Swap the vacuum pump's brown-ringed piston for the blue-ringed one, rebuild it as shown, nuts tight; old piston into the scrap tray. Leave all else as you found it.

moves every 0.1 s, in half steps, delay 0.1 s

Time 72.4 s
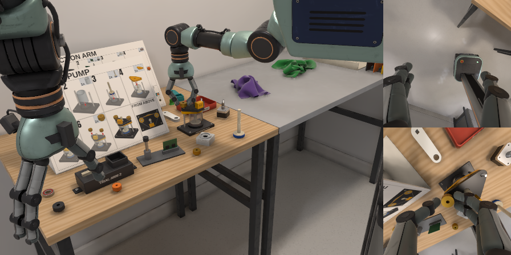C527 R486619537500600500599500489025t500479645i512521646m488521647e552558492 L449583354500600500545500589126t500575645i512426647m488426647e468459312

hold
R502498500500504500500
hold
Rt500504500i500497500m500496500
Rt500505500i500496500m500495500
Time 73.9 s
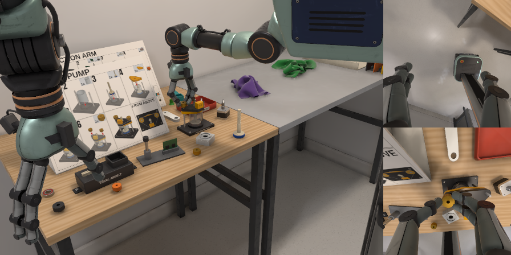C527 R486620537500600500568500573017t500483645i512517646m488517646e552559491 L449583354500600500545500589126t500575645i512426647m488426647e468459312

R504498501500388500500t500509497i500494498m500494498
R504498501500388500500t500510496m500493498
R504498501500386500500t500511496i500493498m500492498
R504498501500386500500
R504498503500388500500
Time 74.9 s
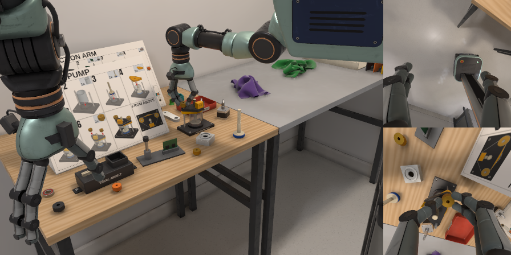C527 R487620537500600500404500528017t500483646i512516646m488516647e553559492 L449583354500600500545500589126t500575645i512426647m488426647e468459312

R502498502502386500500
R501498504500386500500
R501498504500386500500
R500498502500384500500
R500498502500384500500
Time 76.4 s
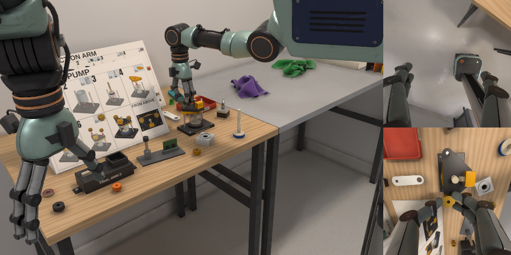C527 R486619538500600500564500423017t500483645i512517647m488517647e552558492 L449583354500600500545500589126t500575645i512426647m488426647e468459312

Rt500509496i500493497m500492497
Rt500507498i500494498m500494498
R502498498500502500500t500505498i500496498m500495498
R502498498500512500500t500502500i500499500m500498500
R502496500500526500500t500499500i500501500m500501500
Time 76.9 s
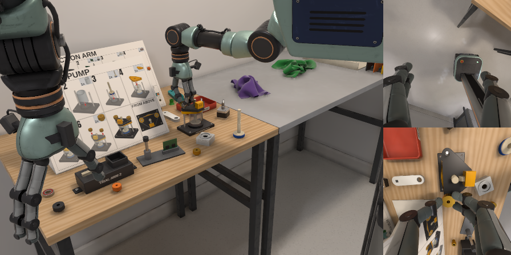C527 R486619538500600500562500421018t500483646i512517646m488518647e552558492 L449583354500600500545500589126t500575645i512426647m488426647e468459312

R502494500500548500500t500498500i500502500m500502500
R502494500500570500500t500497500i500504500m500503500
R504496501500590500500
R504496499500602500500
R504496499500608500500t500499500
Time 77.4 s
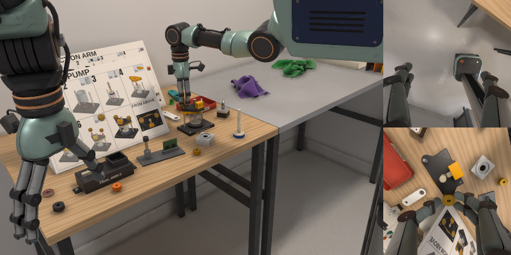C527 R487619538500600500501500400025t500479646i512521647m488521647e552558492 L449583354500600500545500589126t500575645i512426647m488426647e468459312

R504496499500608500500i500499500
R504498499500606500500t500499500i500499500
R504498499500608500500
R504498499500608500500m500499499
R505498497500608500500
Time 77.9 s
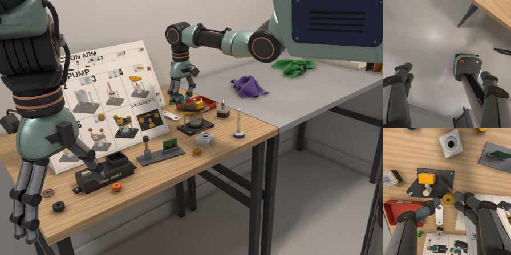C527 R487618538500600500417500444025t500478646i512521647m488521647e553559492 L449583354500600500545500589126t500575645i512426647m488426647e468459312

R503500496500608500500
R502500498500608502500
R502500498500608502500
R502502498500608500500
R500502498500610500500
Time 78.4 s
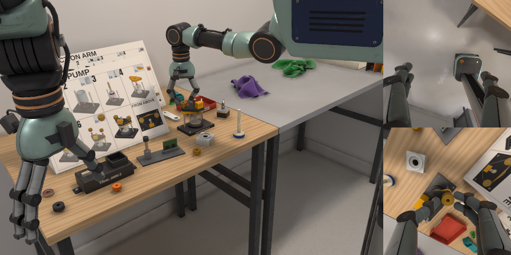C527 R487619537500600500407500537025t500478646i512521647m488520646e553559492 L449583354500600500545500589126t500575645i512426647m488426647e468459312

R500502498500608500500
R502502498500610502500
R502502498500610502500
R502504500500610500500
R500502500500602500500
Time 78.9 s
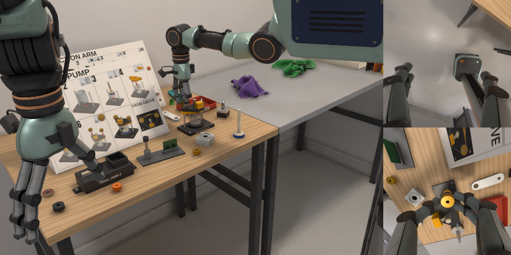C527 R487620537500600500479500598025t500478646i512521647m488520646e553559492 L449583354500600500545500589126t500575645i512426647m488426647e468459312

R500500498500564500500
R502498498500526500500
hold
hold
Rt500505499i500496500m500496500
R502500500t500506499i500495500
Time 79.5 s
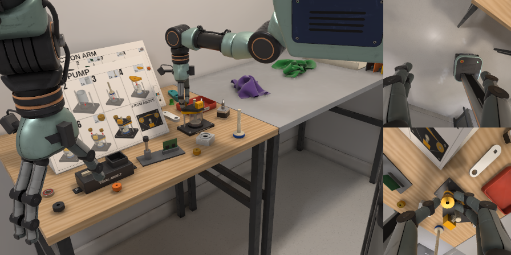C527 R487620537500600500508500600024t500479646i512520647m488520646e552559491 L449583354500600500545500589126t500575645i512426647m488426647e468459312

Rt500505500i500495500m500496500
Rt500502500i500499500m500499500
Rt500506498i500497499m500497499
Rt500510495i500494497m500494497
R502498500500498500500t500511495i500493497m500493497
R502498500500488500500t500512495i500492497m500492497
R502498500500472500500t500511496i500493498m500492498
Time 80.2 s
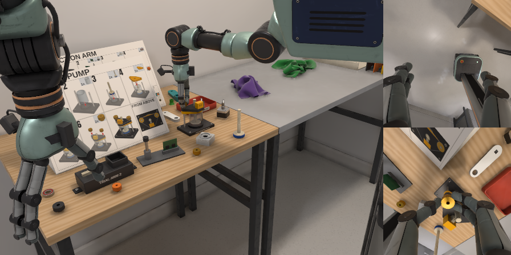C527 R487621537500600500505500600017t500482645i512516646m488517646e552559491 L449583354500600500545500589126t500575645i512426647m488426647e468459312

R502496500500450500500
R504496501500428500500m500493498
R504498503500408502500
R504498503500396502500
R504496503502390500500
